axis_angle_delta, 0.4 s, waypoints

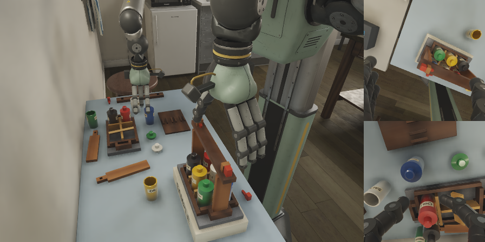R 397 -308 139, 0 -7 -100, 38 92 -6, 42, tips 0 -30 145, 23 102 130, 0 29 147, -23 102 129. L 455 263 363, 0 1 -100, 9 -100 -1, 126, tips 0 76 145, 23 -74 147, 0 -74 147, -23 -74 147. Base. Camera 717 552 657, -42 -71 -57, -86 51 0

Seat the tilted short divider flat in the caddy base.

right position: 4.2 1.7 0.6; rotation: -0.21 0.24 0.95 38.9; gripper: 7.7; thumb: 0.0 -1.9 0.0; index: 0.0 -0.1 0.0; middle: 0.0 1.8 0.0; ring: 0.0 -0.1 0.1
left position: 0.0 0.0 0.1; rotation: -0.95 -0.06 -0.29 0.1
base: 0.0 0.0 0.0
